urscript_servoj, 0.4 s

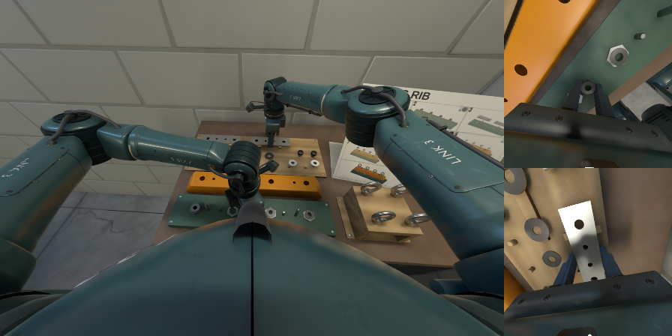R joints 85 1 -111 35 -75 74 -53, 610 -73 866, -1 0 -100, 100 -7 -1, 43. L joints 77 20 -97 119 -106 86 36, 305 16 885, -1 0 -100, -90 -43 1, 25. Torso joints 412. Base. Head 0 52. Camera 105 0 1332, 62 0 -79, 0 -100 0
servoj([1.4855, 0.0128, -1.9442, 0.6095, -1.3036, 1.2956, -0.9315]) # right
rq_move(155) # right
servoj([1.3451, 0.3421, -1.6865, 2.0700, -1.8448, 1.5052, 0.6237]) # left
rq_move(197) # left
set_torso([0.412])
set_base([0.000, 0.000, 0.0000])
set_head([0.0010, 0.9070])

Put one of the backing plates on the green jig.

rq_move(177) # right
servoj([1.3399, 0.3353, -1.6904, 2.0628, -1.8520, 1.5022, 0.6276]) # left
rq_move(164) # left
set_head([0.0031, 0.9066])
